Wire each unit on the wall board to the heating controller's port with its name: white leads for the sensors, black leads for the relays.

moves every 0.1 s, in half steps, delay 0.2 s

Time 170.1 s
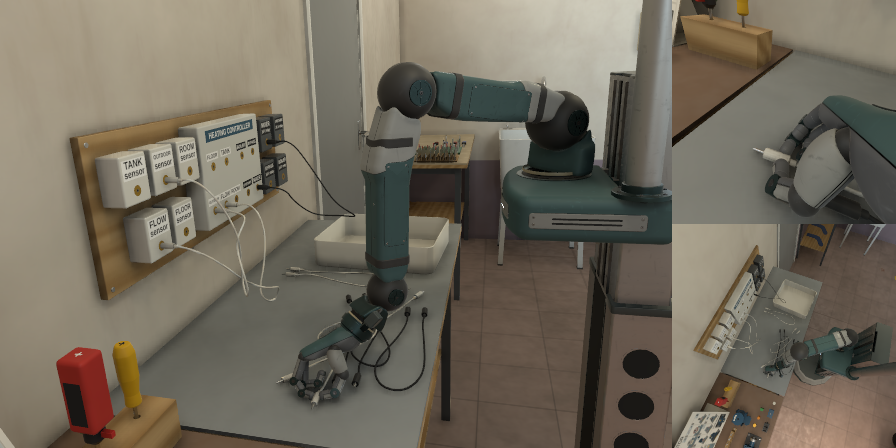C517 R481643455487584447403500523000t517535606i519556608m507544569e527513483

R500488500m500500497
R500466500
R498442504497502500500
R496426522490516495500i501493496m500501498
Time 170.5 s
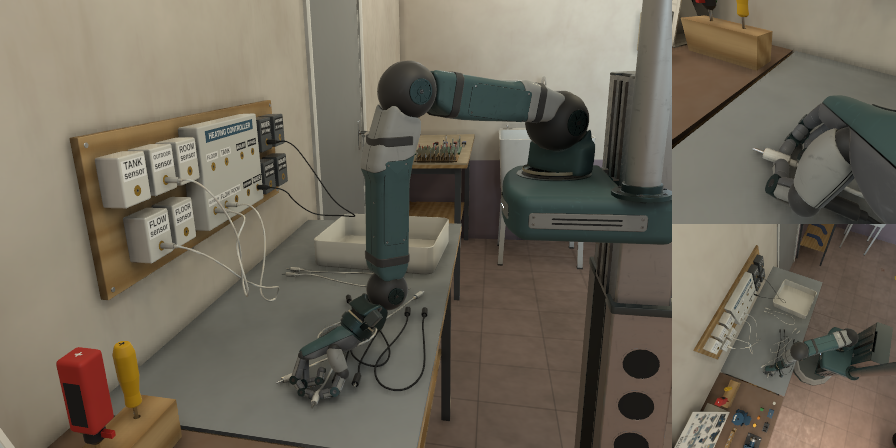C517 R481642455487584447403500523000t517535606i519556608m507544566e528512483

R492418542481530488500
R490420558472540485500
R488426567468548483500
R488430570467550484500
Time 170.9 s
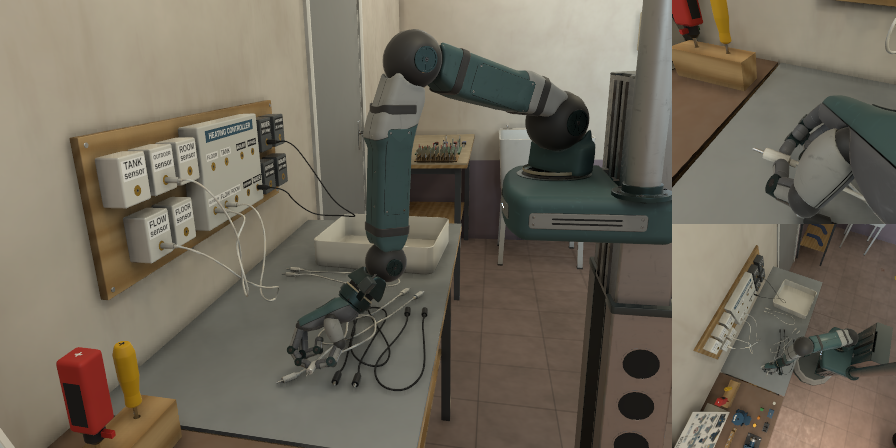C517 R480627459484580443406506534001t517535606i519556608m507545563e531498488

R487430572467550484500
R487430572467552484500
R488430570465552486500
R488428570465552488500
